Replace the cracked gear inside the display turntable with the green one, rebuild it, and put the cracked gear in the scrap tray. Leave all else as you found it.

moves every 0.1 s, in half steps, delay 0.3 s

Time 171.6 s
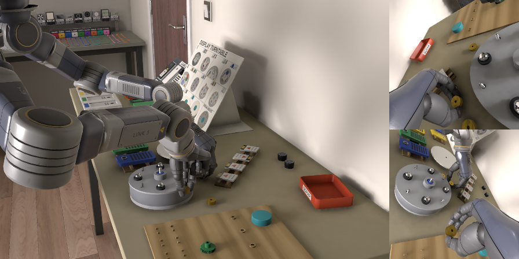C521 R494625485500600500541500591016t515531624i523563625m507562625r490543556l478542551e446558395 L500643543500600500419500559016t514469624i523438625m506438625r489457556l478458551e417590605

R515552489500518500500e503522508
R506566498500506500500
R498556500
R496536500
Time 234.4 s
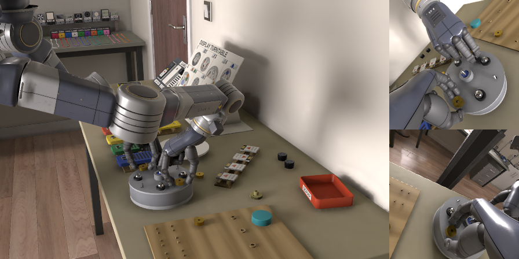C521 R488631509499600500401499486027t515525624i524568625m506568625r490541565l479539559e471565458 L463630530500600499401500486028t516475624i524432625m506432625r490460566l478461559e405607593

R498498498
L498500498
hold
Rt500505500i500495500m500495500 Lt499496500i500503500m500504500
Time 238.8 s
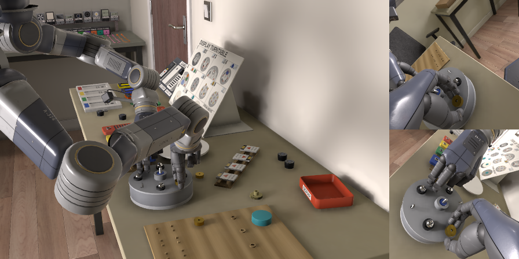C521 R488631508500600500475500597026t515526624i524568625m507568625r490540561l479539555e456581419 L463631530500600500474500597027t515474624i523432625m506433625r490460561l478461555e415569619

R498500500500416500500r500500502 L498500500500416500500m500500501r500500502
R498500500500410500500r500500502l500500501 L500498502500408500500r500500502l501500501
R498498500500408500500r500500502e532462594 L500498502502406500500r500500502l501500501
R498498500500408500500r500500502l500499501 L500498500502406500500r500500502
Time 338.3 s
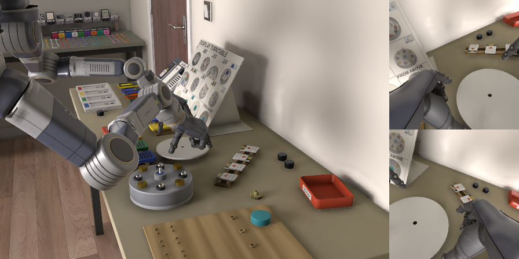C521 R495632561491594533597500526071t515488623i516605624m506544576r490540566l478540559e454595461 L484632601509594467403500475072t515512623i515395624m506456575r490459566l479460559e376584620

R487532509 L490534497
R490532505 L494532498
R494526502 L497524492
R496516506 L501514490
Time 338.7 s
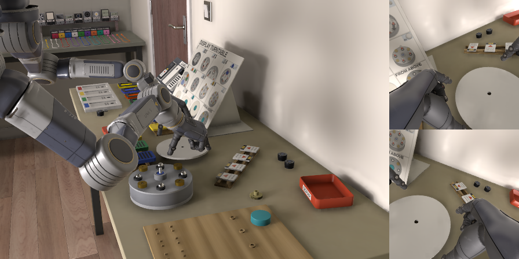C521 R494636562491594533597500526071t515487623i516604624m506544575r490540566l478540559e453596462 L483636601509594467403500474072t515512623i515395624m506456575r490459566l479460559e375585619

R495506508 L503506486
R495500512 L503502484
R495498512 L503498484
R495498512 L501498484
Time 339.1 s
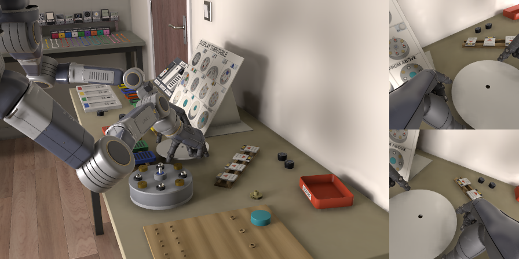C521 R493641564491594533597501526071t515487623i516604624m506544575r490540566l478540559e452597463 L483641600509594467403500474072t515512623i515395624m506456575r490459566l479460559e375587618

R495498508502500500500 L501498486t501500500
Li502500500
Rt503501501 Li503501501
Lt504500501i504501501
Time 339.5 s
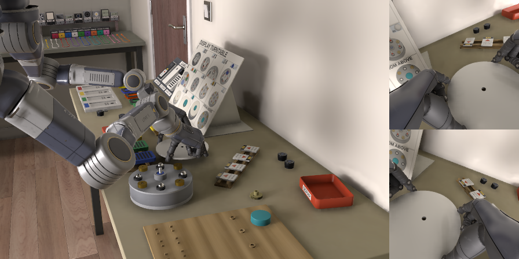C521 R492641567491594532597500526072t513487622i514605624m506544575r490540566l478540559e452597466 L484641598509594467403500474072t513512623i513394623m506456575r490459566l479460559e376588617

Rt505502501i503502500
R494498502t505503501 L499498492t505499501i505501501
R494492502 L499492492
R496482502t506504502 L499482492t505498501
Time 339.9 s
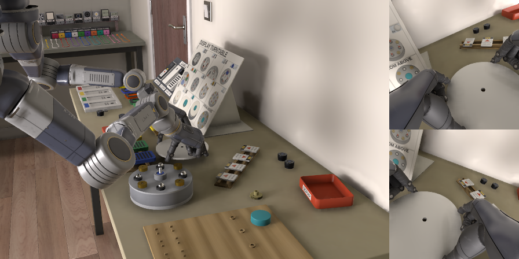C521 R492641567491594533597500525073t512486622i514605624m506544575r490540566l478540559e452597466 L484641597509594467403500474073t513513622i513394623m506456575r490459566l479460559e376588617

R496472502i503500500 L499474490
R496466502i503499501 L499468490i503502501
R496454502t507503502e514482505 L497456490i503503501
R496440502e518476505 L499442490t505499500
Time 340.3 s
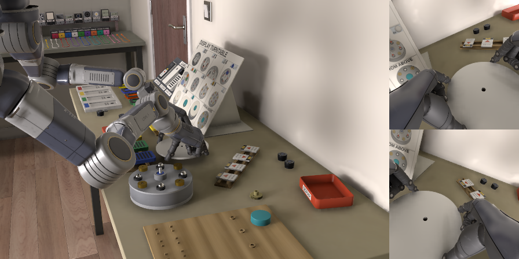C521 R492639567491594533597501526073t513487622i514607623m506544575r490540566l478540559e452596466 L484639598509594467403500474073t514512623i515393623m506456575r490459566l479460559e376587618

R494442496t508503501i503498501e516480503 L499442484
R491452489i503498501 L496452476i503503502
R489462469t507504501i502497501 L492464454t506499501e507490508
R486472445i502497501 L488474431t507499501i503504502e508498503
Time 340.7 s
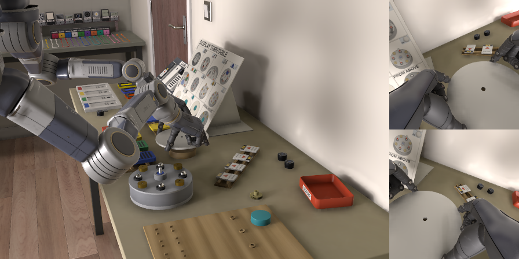C521 R492629566491594533597500526073t514487623i515608623m506544575r490540566l478540559e455593465 L484629598509594467403500474073t514512623i515393623m506456575r490459566l479460559e376583620

R480484425t507504502 L485484413t506499501
R477490416 L482490403
R477494414t507505502i502497501e469530432 L480496399t505498501i502504502
R477496414e465528433 L480498399
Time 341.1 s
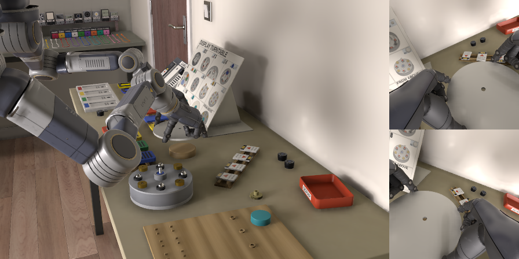C521 R491623557491594533597500526073t515487622i516606623m506544575r490540566l478540559e454596456 L482623588509594467404500474073t515513623i516393623m506456575r490459566l479460559e377583621

R477498414e457528435 L482498399t506497501
R479500413e447528438 L482498397
R479498413t507506502i502497501e439528443 L480498397t506496501
R477498414t507507502i502495501e434526447 L480498397
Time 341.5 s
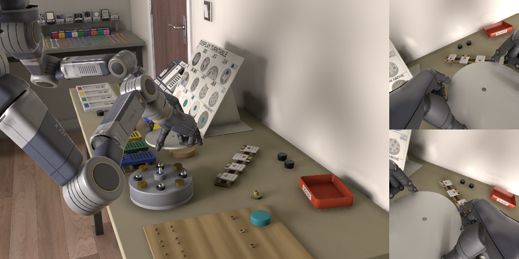C521 R486622538491594533597500526073t515486622i516606623m506544575r490540566l478540559e445603440 L478622569509594468403500474073t515514622i515395624m506456575r490459566l479460559e381589617

R477498416500500500500i501494502e428524454 L480498399
R478500420i501492502e425520460 L480500403t506495501
R481504433t507508503i502491503 L484502419
R484506451i502490503 L485506437t507495501
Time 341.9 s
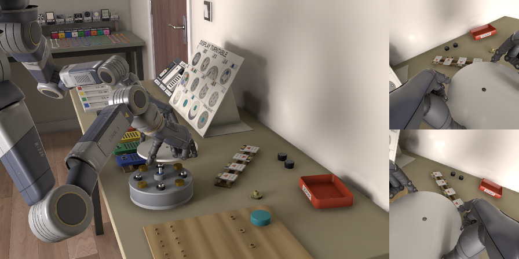C521 R483622518491594533597500525073t515486622i516605623m506544575r490540566l478540559e430609428 L474622549509594468403500474073t515514622i515395624m506456575r490459566l479460559e389596610

R488510475i502489504 L491512459t507495501
R489512493t507509503i502488503 L494514478t507496501
R490510505t508510503i503488503 L497510488t508497501
Rt507511503 L497504492
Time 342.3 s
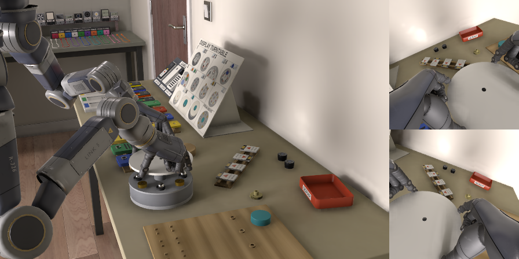C521 R480623504491594533597500525073t515485622i515603624m506544575r490540566l478540559e417612423 L471623535509594468403500474072t515512622i515394624m506456575r490459566l479460559e395601604

hold
R492498507t507512504
Lt507496501
Rt507513504 Lt506496501i502504502
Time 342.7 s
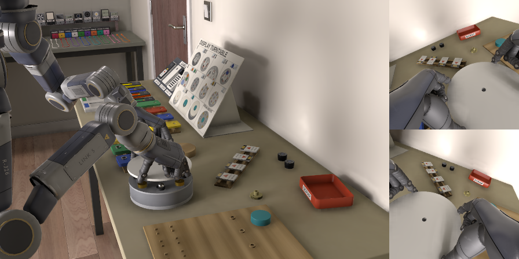C521 R480625503491594532597500525073t515485622i514602624m506544575r490540566l478540559e416613424 L471625535509594468403500474072t515513622i515394624m506456575r490459566l479460559e395601604

Ri504489503
Rt508514504 Lt505496500
Lt505496500
hold
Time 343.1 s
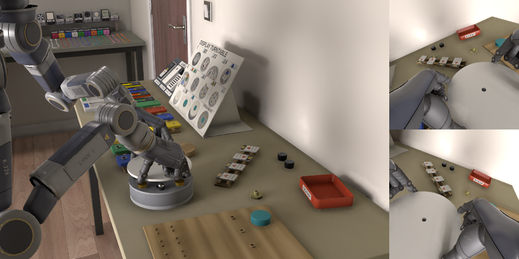C521 R480625503491594532597500525072t515486622i515603624m506544575r490540566l478540559e416613424 L471625534509594468403500474072t515512622i515394624m506456575r490459566l479460559e395601604

Lt505497501
Rt506513503 Lt506497501i503506503
Lt504497501i503507503
Lt506497501
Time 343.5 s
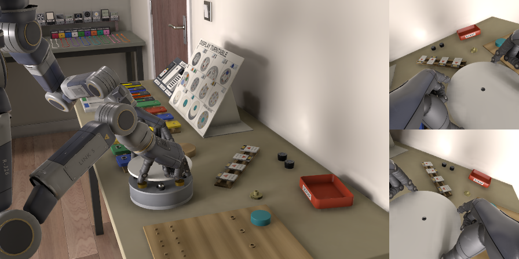C521 R480625503491594532597500525072t516487623i516604624m506544575r490540566l478540559e416613424 L471625534509594468403500474072t513512622i515393623m506456575r490459566l479460559e395601604

Rt505513504
Lt507497501i503507503
R495500508t505512503 L499500492t506497501
R497502510i502488503 L502502494
R497506510 L500506496i503507503
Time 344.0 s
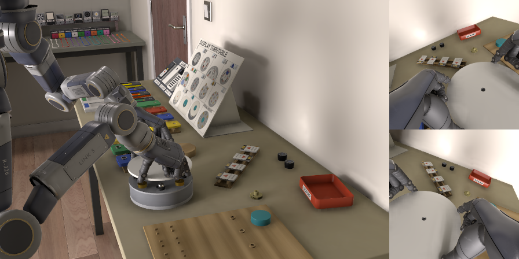C521 R480625503491594532597500525072t515487623i516604624m506544575r490540566l478540559e416613424 L471625534509594468403500474072t513511622i515393623m506456575r490459566l479460559e395602604

R495508508 L498508494
R494510506t506511503 L497510492
R494510506t506510503 L497512492t505496501
R495512508t506509502 L499512492
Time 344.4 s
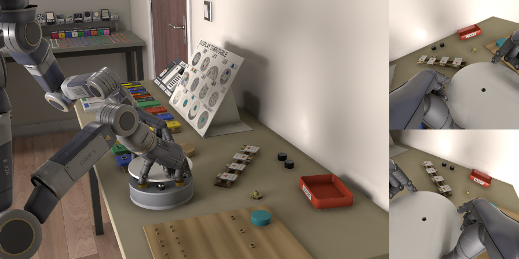C521 R480627504491594532597501525072t515487623i515603624m506544575r490540566l478540559e415613424 L472626535509594467403500474072t514512622i515395624m506456575r490459566l479460559e394602604

R495512508t506509502 L500512494i504507503
R492508507t506509502 L498508494e502498502
Rt506507502
Rt506505501
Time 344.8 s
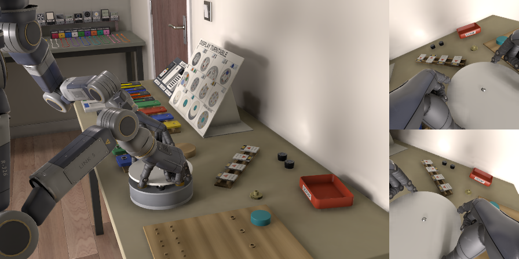C521 R480629504491594532597500525072t515486622i515603624m506544575r490540566l478540559e413613424 L472629535509594468403500474072t514512622i515394624m506456575r490459566l479460559e393602604

hold
Li502506502
hold
Ri503488503
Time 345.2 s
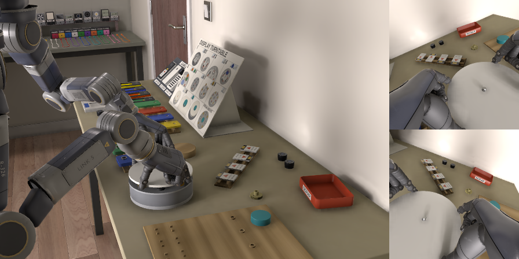C521 R480630504492594532597500525072t515486622i515603624m506544575r490540566l478540559e413614424 L472630535509594468404500474072t514512622i516395624m506456575r490459566l479460559e393602604

Rt504505501
hold
Li502506502
hold
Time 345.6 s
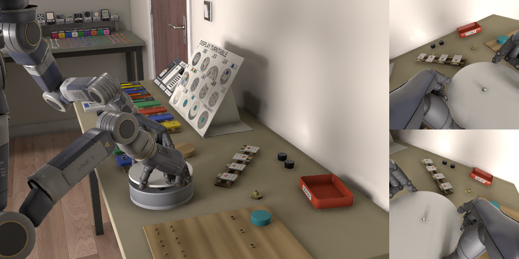C521 R480630504492594532597500525072t515487622i515603624m506544575r490540566l478540559e413614424 L472630535509594468404500474072t514513622i516395624m506456575r490459566l479460559e393602604

Rt504505501
hold
hold
Li502505502
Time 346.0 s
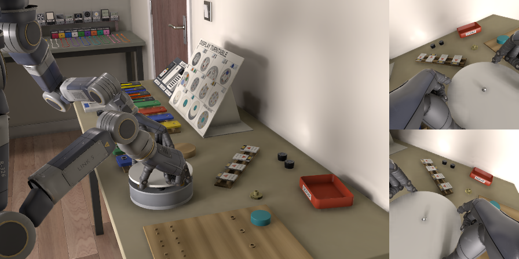C521 R480630504492594533597500525072t515487622i515603624m506544575r490540566l478540559e413614424 L472630535509594468404500474072t514513622i515395624m506456575r490459566l479460559e393602604

R494500502 L496500496
R498500494 L494500504
R499500486 L493500513
R502500480 L491500519
